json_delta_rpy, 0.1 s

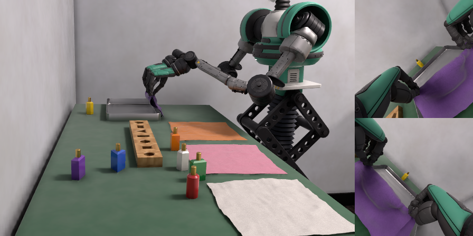R 576 -212 109, 31 4 -95, 93 21 31, 0, tips 15 38 123, 21 47 124, 3 45 125, -12 47 122, -28 49 109. L 581 -19 113, 33 -3 -94, -92 21 -33, 0, tips 17 -41 125, 21 -48 125, 7 -52 127, -12 -47 122, -27 -49 110. Base. Camera 767 1430 370, -20 -95 -24, -98 19 5

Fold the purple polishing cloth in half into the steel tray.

{"right": {"position": {"x": 6.0, "y": -0.3, "z": -2.8}, "rotation": {"roll": 0.1, "pitch": -0.8, "yaw": 0.0}}, "left": {"position": {"x": 5.7, "y": 0.1, "z": -3.1}, "rotation": {"roll": -0.2, "pitch": -0.4, "yaw": -0.5}}}
